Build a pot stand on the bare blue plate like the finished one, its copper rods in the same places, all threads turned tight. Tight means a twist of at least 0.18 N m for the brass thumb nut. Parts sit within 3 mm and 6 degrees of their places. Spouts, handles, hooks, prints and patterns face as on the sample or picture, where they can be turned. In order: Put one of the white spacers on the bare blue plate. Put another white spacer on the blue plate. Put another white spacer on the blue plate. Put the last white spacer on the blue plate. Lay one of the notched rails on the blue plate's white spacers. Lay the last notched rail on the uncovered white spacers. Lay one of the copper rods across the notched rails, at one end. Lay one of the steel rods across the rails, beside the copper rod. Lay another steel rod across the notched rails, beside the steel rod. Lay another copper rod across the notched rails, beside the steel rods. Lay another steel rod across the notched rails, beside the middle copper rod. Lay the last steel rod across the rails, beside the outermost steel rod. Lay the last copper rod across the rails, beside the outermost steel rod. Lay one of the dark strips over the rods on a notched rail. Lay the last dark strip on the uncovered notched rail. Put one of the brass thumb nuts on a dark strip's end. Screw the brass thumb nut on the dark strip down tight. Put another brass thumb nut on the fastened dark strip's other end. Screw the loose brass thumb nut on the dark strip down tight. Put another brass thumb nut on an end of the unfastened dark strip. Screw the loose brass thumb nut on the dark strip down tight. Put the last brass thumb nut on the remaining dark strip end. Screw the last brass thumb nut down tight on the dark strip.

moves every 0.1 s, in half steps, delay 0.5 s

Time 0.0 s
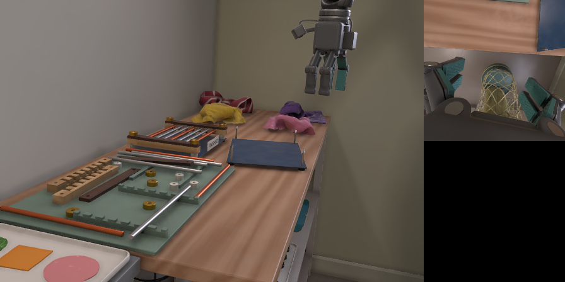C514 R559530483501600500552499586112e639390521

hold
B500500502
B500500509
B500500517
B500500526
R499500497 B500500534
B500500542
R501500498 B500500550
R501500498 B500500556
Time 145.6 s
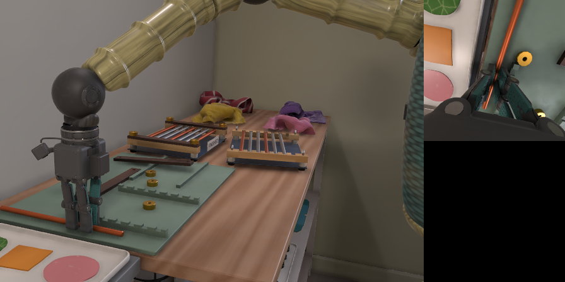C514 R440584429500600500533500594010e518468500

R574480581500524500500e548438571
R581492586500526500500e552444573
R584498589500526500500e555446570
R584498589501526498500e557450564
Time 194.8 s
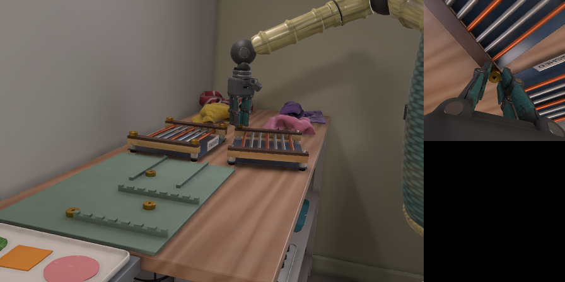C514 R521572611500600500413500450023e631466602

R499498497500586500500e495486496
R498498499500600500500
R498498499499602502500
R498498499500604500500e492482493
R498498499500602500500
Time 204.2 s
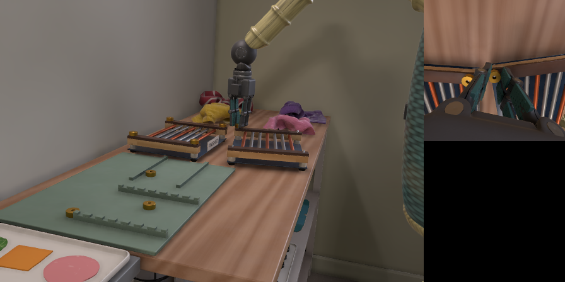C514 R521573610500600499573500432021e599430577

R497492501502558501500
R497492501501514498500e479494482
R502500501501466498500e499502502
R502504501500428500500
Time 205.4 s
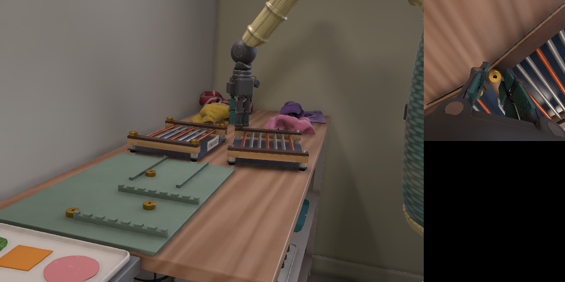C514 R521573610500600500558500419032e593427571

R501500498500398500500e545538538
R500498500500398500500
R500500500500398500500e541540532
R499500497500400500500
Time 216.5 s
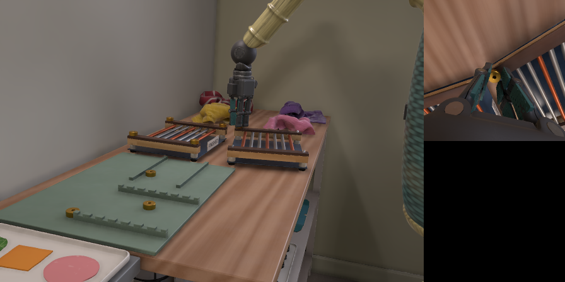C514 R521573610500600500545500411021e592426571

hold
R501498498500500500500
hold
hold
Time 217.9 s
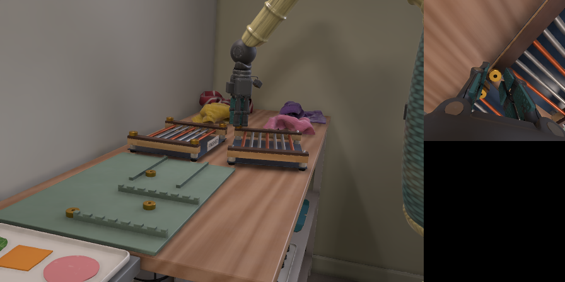C514 R521573610500600500544500410031e591426570

R501500498500398500500e549536540
R501500498500398500500
R500500500500398500500e544540536
R499500497500398500500
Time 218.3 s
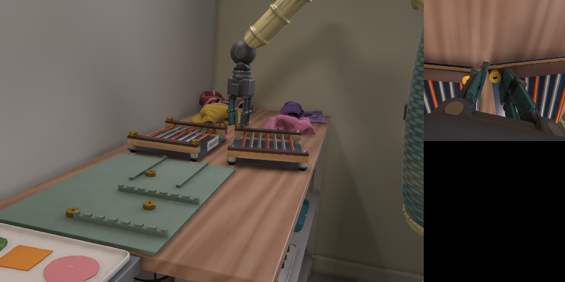C514 R521573610500600500595500467031e603432580

R501500498500404500483
R501498498500442500500e522524517
R499498497500480500500
hold
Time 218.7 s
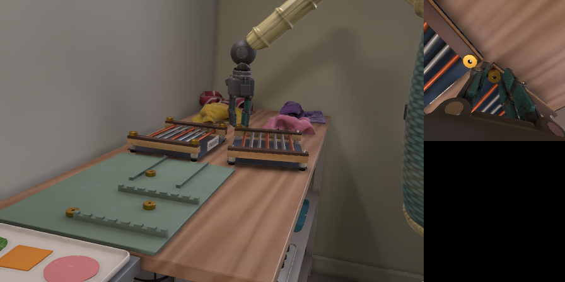C514 R521573610500600500590500544031e613440588

hold
R500498500500502500491
hold
R500498500500526500500
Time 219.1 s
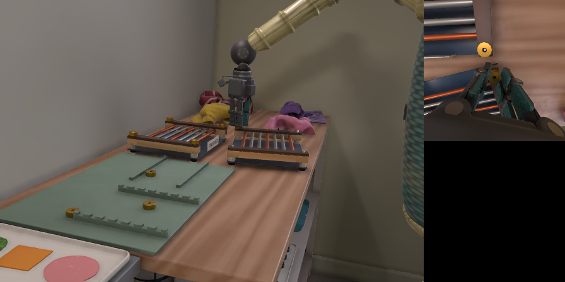C514 R521573610500600500561500579022e617445592

R500498500500570500500
R498498499500588500500e472468477
R498498499500580500500
R498498499500568500500
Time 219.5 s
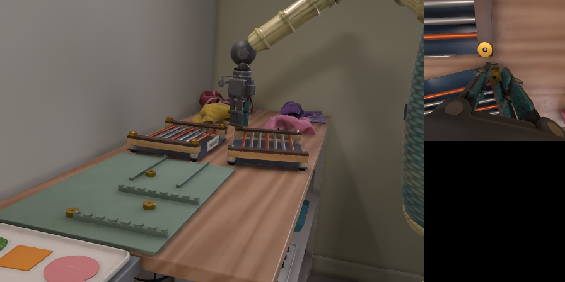C514 R521573610500600500561500579022e617445592

R498496499500564500500e475476480
R498496499500564500500
R498496499500564500500e474478478
R498496499500564500500
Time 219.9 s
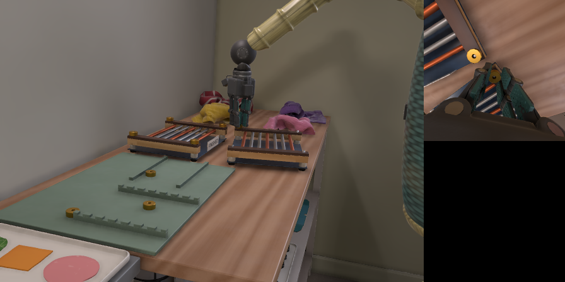C514 R521573610500600500594500535022e612439588

R498496499502562501500
R498496499502562501500e469478474
R498496499500564500500
R498496499500564500500
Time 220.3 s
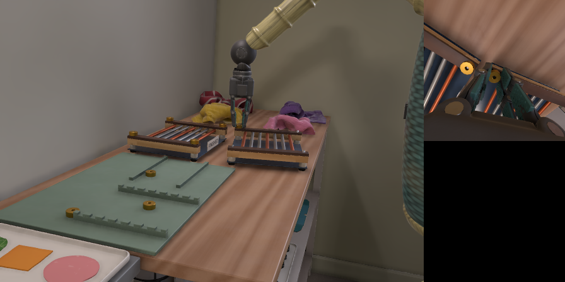C514 R521573610500600499599500486022e606435583

R498496499502562501500e466480472
R496496499503562499500
R496494500500564500500
R500500500500492500500e507502505
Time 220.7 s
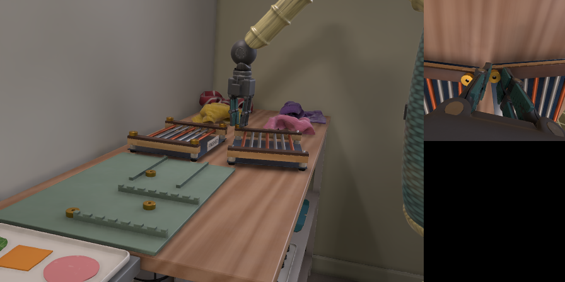C514 R521573610500600500585500447022e601431579

hold
hold
hold
hold
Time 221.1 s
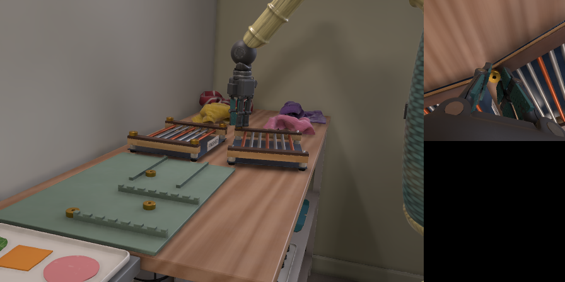C514 R521573610500600499546499411022e592426571

R500500500500536500500
R500498500500570500500
R500498500500554500500e472488477
R500498500501522498500
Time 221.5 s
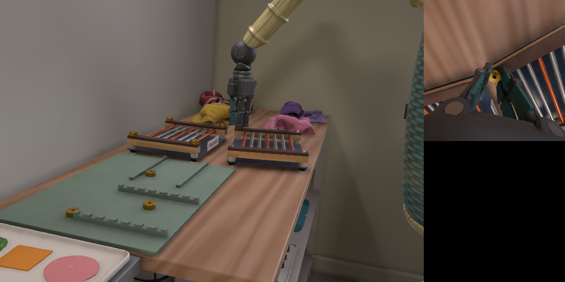C514 R521573610500600500558500419021e595427573

R500498500500508500500
hold
R500500500500500500500
hold
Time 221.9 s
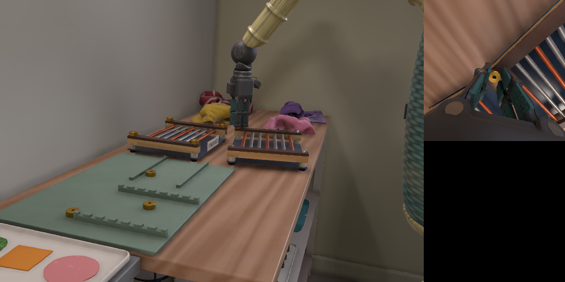C514 R521573610500600499531499405022e590425569

hold
hold
R500500500500500500512
hold
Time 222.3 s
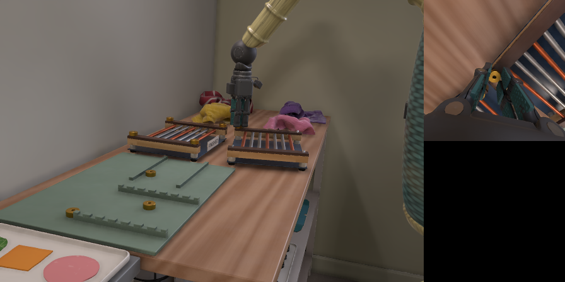C514 R521573610500600499529499404022e589425569

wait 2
R499498497
R501488498502502501500
R500476496
R491468473500490500500
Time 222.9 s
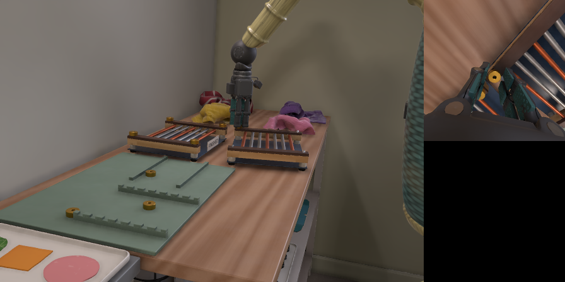C514 R521573610500600499529499404034e589425569

R481466444501476498517
R470476414501464498500e494472470
R461488394500456500500e489480472
R459496387500452500500e479484471
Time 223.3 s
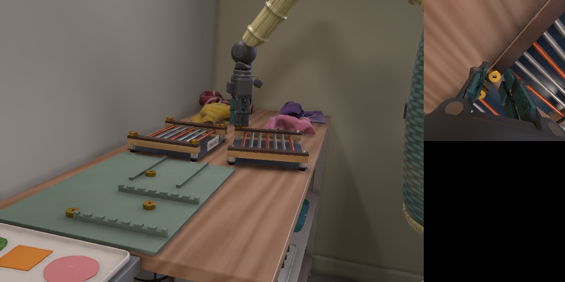C514 R521571610499600500528500404034e590423568

R458498384500450500500e473486469
R457500381498450499500e471490470
R457500381498450499500e469494469
R458500384498450499500e468496471
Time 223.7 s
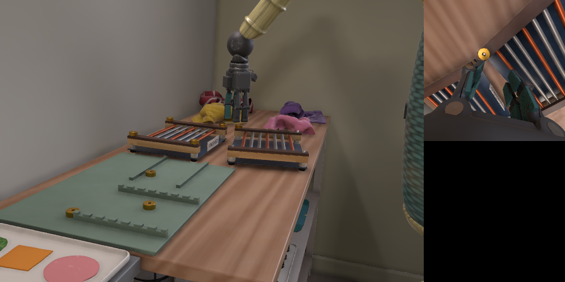C514 R515566593500600500551500414051e588418561

R458500384500450500500e466496470
R459500382499450502500
R459498382497450501500
R458498384498450499500e462506471
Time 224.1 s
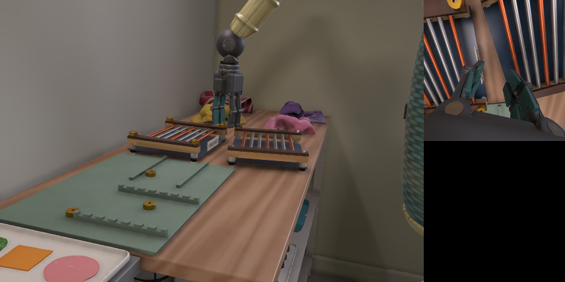C514 R506566567500600501580500440051e581415554

R458500384498450499500e462510471
R458502384498450499500e458512469
R458500384500450500500e457514467
R456498383499450502500e457516467
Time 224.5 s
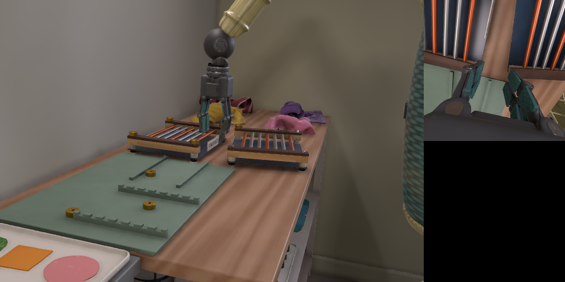C514 R497566541500600501597500474051e573414545

R459500382497450501500e455520466
R459500382498450499500e453522465
R458500384500450500500e452526463
R458500384499452502500e453528461
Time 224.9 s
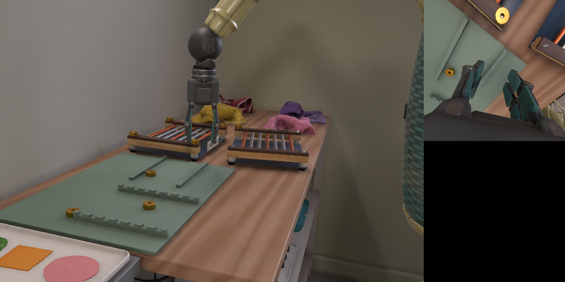C514 R488566515500600501599499513051e563416537

R458500384497450501500e453530461
R459504387498450499500e451534458
R460510389500454500500e450538458
R468522409499462502500
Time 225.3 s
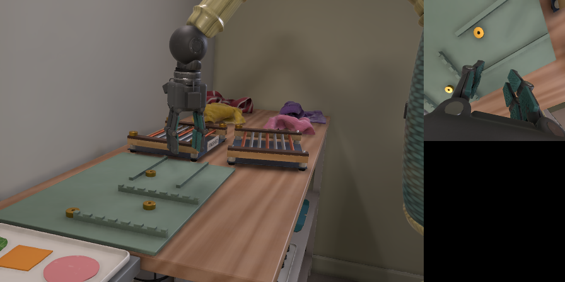C514 R480566489500600501587499550051e553421528

R478532434497472501500
R489532466499484502500
R494522487499494502500
R500512496
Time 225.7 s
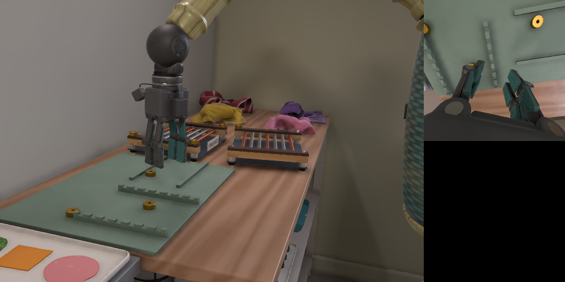C514 R472566467501600501566499575051e545426521

R500508500
hold
hold
hold
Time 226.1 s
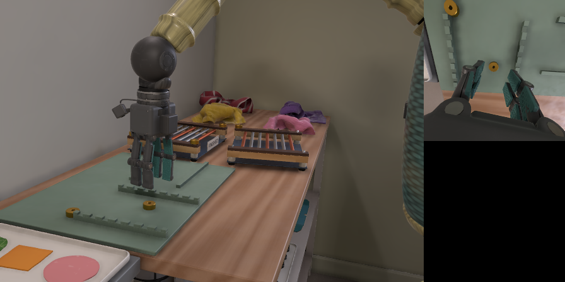C514 R468573455500600500551500586051e536435513

hold
hold
hold
R502500501
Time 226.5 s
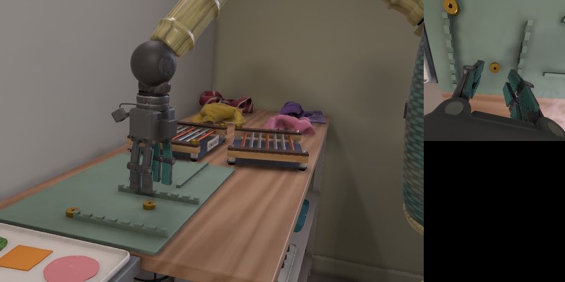C514 R467574455500600500551500586051e535435513

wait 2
R497512501500504500500
R495526502500508500500e489518496
R495538502500510500500e483526494
R496542500500508500500
R496534499
R500522500
R500510500
